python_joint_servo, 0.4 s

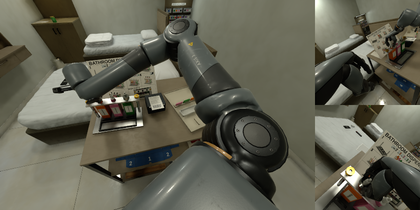R joints 101 48 -100 106 64 -72 105, 626 -46 171, 0 1 -100, 95 -32 0, 26, tips 16 26 123, 26 70 125, 6 68 124, -13 41 57. L joints 62 74 -34 69 121 -86 -28, 617 355 304, -16 -30 -94, -68 72 -12, 12, tips 17 -26 124, 25 -67 125, 6 -44 75, -13 -40 66. Torso joints 612. Base. Head -38 48. Camera 112 -49 565, 53 -41 -74, -62 -79 0
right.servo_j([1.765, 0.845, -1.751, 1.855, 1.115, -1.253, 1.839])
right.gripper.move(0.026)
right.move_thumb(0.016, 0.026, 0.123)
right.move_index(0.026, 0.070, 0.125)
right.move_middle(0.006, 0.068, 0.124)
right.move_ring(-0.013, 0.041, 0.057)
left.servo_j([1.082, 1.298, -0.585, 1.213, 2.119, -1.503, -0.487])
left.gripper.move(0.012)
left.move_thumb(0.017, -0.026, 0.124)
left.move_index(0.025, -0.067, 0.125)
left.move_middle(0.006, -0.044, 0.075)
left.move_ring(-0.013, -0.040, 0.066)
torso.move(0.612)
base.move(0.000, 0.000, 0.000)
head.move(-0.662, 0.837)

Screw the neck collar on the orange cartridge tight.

right.servo_j([1.777, 0.524, -1.689, 1.458, 1.455, -1.732, 2.428])
right.gripper.move(0.011)
right.move_thumb(0.019, 0.044, 0.118)
right.move_index(0.025, 0.060, 0.123)
right.move_middle(0.006, 0.059, 0.122)
left.servo_j([1.087, 1.294, -0.586, 1.206, 2.117, -1.506, -0.488])
left.move_index(0.026, -0.066, 0.125)
left.move_middle(0.006, -0.043, 0.075)
torso.move(0.611)
